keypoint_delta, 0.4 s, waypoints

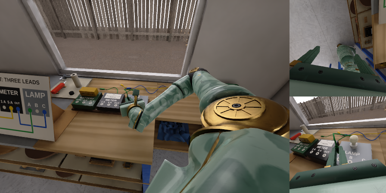R -88 411 447, -32 32 89, 94 0 34, 9. L -485 164 -97, 0 100 0, 62 0 79, 110. Base. Head -52 41. Camera 512, 0 65 76, 100 0 0

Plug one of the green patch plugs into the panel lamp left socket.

R487503500522505505506505497 L500500500 B500500500
